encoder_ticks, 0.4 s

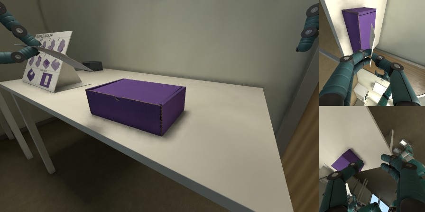R joints 72 103 -41 124 -67 66 16, 427 -270 195, 18 36 -92, -86 -40 -32, 41, tips 0 -29 145, 12 29 147, -12 29 147. L joints 16 56 22 135 -92 58 -5, 446 224 202, 59 -70 -41, 39 -19 90, 0, tips 0 6 146, 12 -6 146, -12 -9 146. Torso joints 416. Base. Head 0 24. Camera 194 0 200, 91 0 -41, 0 -100 0
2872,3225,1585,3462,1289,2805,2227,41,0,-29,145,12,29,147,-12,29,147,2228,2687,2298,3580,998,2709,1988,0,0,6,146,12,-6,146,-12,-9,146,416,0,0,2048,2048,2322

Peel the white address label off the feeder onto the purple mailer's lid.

2956,3074,1550,3399,1195,2872,2308,17,0,-20,145,12,18,147,-12,19,146,2425,2631,2044,3593,740,2710,2180,0,0,-3,142,12,3,142,-12,-3,143,416,0,0,2048,2048,2322
